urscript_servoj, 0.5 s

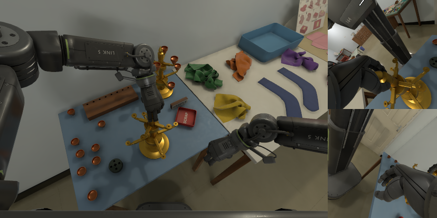R joints 78 71 -114 128 -81 42 116, 293 -181 182, 0 0 -100, -26 97 0, 20, tips 13 23 105, 20 56 105, 5 56 106, -8 34 55, -18 33 50. L joints 98 21 -117 86 -42 75 69, 429 47 267, 0 -1 -100, 93 37 0, 21, tips 13 -21 104, 20 -56 106, 5 -55 105, -9 -35 47, -18 -35 43. Torso joints 870. Base. Head 0 54. Camera 127 -1 729, 58 0 -81, 0 -100 0
servoj([1.3648, 1.2438, -1.9950, 2.2384, -1.4090, 0.7314, 2.0274]) # right
rq_move(191) # right
set_thumb([0.013, 0.023, 0.105]) # right
set_index([0.020, 0.056, 0.105]) # right
set_middle([0.005, 0.056, 0.106]) # right
set_ring([-0.008, 0.034, 0.055]) # right
set_little([-0.018, 0.033, 0.050]) # right
servoj([1.7082, 0.3604, -2.0469, 1.4939, -0.7290, 1.3157, 1.2113]) # left
rq_move(187) # left
set_thumb([0.013, -0.021, 0.104]) # left
set_index([0.020, -0.056, 0.106]) # left
set_middle([0.005, -0.055, 0.105]) # left
set_ring([-0.009, -0.035, 0.047]) # left
set_little([-0.018, -0.035, 0.043]) # left
set_torso([0.870])
set_base([0.000, 0.000, 0.0000])
set_head([0.0009, 0.9496])

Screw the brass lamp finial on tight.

servoj([1.3645, 1.2433, -1.9950, 2.2375, -1.4084, 0.7312, 2.0267]) # right
rq_move(189) # right
set_middle([0.005, 0.056, 0.105]) # right
servoj([1.7108, 0.3598, -2.0484, 1.4955, -0.7300, 1.3132, 1.2146]) # left
rq_move(137) # left
set_thumb([0.013, -0.013, 0.104]) # left
set_index([0.020, -0.063, 0.106]) # left
set_middle([0.005, -0.063, 0.105]) # left
set_ring([-0.009, -0.034, 0.050]) # left
set_little([-0.018, -0.034, 0.046]) # left
set_base([0.000, 0.000, -0.0001])
set_head([0.0035, 0.9493])
